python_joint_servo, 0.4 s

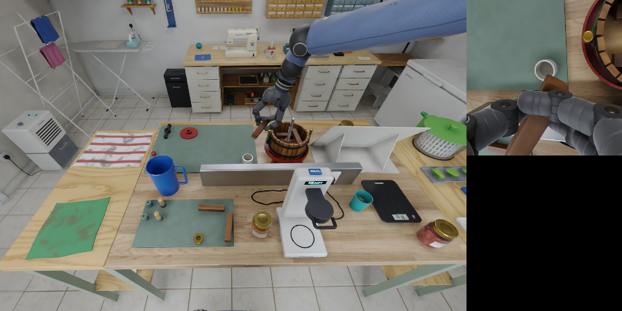R joints 114 33 -125 97 -51 21 -106, 843 -142 274, 4 26 -96, -13 -96 -27, 1, tips 0 -24 177, 15 -14 156, -15 14 180. Torso joints 901. Base. Head 0 46. Camera 139 -7 807, 69 0 -72, 0 -100 0
arm.servo_j([1.986, 0.575, -2.187, 1.686, -0.882, 0.374, -1.853])
arm.gripper.move(0.001)
arm.move_thumb(0.000, -0.024, 0.177)
arm.move_index(0.015, -0.014, 0.156)
arm.move_middle(-0.015, 0.014, 0.180)
torso.move(0.901)
base.move(0.000, 0.000, 0.000)
head.move(0.000, 0.803)

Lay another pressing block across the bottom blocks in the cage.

arm.servo_j([2.002, 0.551, -2.248, 1.411, -0.944, 0.636, -2.400])
arm.gripper.move(0.000)
arm.move_thumb(0.000, -0.011, 0.172)
arm.move_middle(-0.015, -0.004, 0.172)
torso.move(0.899)
